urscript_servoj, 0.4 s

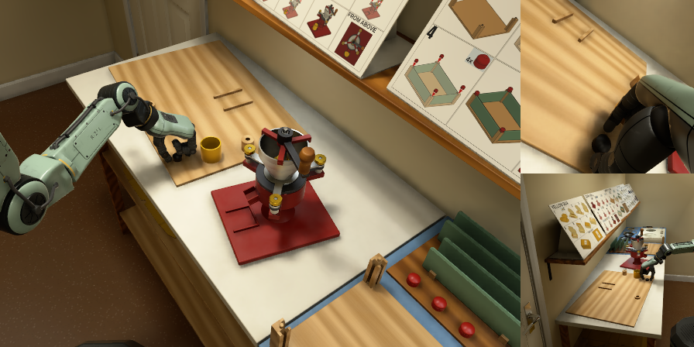R joints -9 -1 94 -28 -68 50, 561 -2 29, 0 0 -100, 80 -60 0, 20, tips 19 29 149, 20 84 150, 8 52 89, -13 49 80. Torso joints 820. Base. Camera -153 -598 885, 63 31 -71, 46 -88 3
servoj([-0.1507, -0.0109, 1.6361, -0.4816, -1.1834, 0.8741])
rq_move(210)
set_thumb([0.019, 0.029, 0.149])
set_index([0.020, 0.084, 0.150])
set_middle([0.008, 0.052, 0.089])
set_ring([-0.013, 0.049, 0.080])
set_torso([0.820])
set_base([0.000, 0.000, 0.0000])

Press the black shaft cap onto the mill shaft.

rq_move(230)
set_thumb([0.019, 0.036, 0.149])
set_index([0.020, 0.078, 0.150])
set_middle([0.008, 0.052, 0.090])
set_ring([-0.013, 0.048, 0.079])
set_base([0.000, 0.000, 0.0001])
